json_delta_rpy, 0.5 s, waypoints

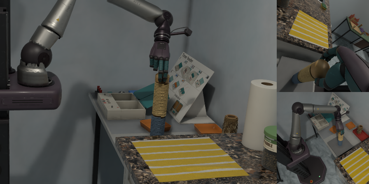R 537 -92 324, 1 0 -100, -33 -95 0, 47, tips 14 15 125, 24 77 126, 6 77 125, -10 43 56, -22 42 51. Base. Camera -32 -1716 788, 27 92 -30, 96 -26 8

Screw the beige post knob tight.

{"arm": {"position": {"x": 0.2, "y": 0.6, "z": 0.2}, "rotation": {"roll": 0.2, "pitch": 0.5, "yaw": -54.9}, "grip": 0.33, "thumb": {"thumb_x": 3.4, "thumb_y": 23.2, "thumb_z": -4.5}, "index": {"index_x": -1.5, "index_y": -11.9, "index_z": -2.0}, "middle": {"middle_x": 0.0, "middle_y": -11.1, "middle_z": -2.5}, "ring": {"ring_x": -0.3, "ring_y": -0.6, "ring_z": 0.2}, "little": {"little_x": 0.7, "little_y": 0.1, "little_z": 0.7}}, "base": {"forward": 0.0, "left": 0.1, "turn_left": 0.0}}
